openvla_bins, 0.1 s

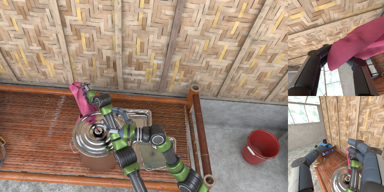R -159 92 1177, -78 -55 30, 62 -60 50, 60, tips 0 -39 145, 12 38 147, -12 38 146. L -387 -63 1621, -58 -64 51, -31 75 58, 0, tips 0 8 145, 12 -5 147, -12 -4 147. Camera 1783, 7 -59 -80

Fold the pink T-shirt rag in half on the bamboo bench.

128 128 128 128 128 128 122 128 128 128 128 128 128 128 128 128 128 128 128 128 128 128 0 128 128 128 128 128 128 128 128 128
